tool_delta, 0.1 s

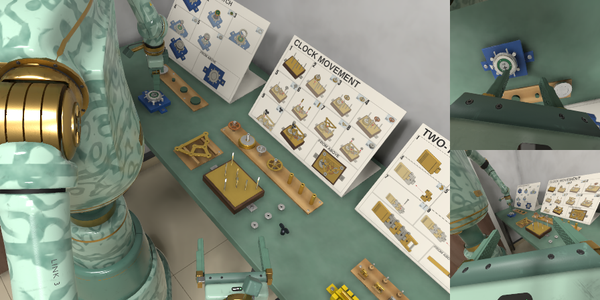R 70 742 418, -7 7 100, 100 -3 7, 110. L -166 920 1134, -1 100 0, -23 0 97, 62. Base. Camera 978, 6 74 67, 100 -8 0

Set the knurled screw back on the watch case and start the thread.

R500500500 L485552500500500468500 B500500500
